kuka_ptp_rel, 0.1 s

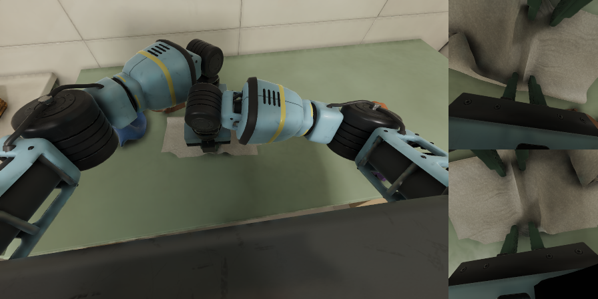R joints 94 14 -79 98 57 -96 83, 487 -9 815, 19 -1 -98, -6 -100 0, 22. L joints 107 -5 -88 44 83 -86 -134, 596 -21 814, -6 0 -100, 5 100 0, 23. Torso joints 392. Base. Head -8 58. Camera 187 -10 1280, 52 -7 -85, -14 -99 0

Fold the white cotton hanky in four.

R: GRIP(22.5)
L: PTP_REL {A1 0.01, A2 0.02, A3 -0.01, A4 0.07, A5 -0.02, A6 0.01, A7 0.05}
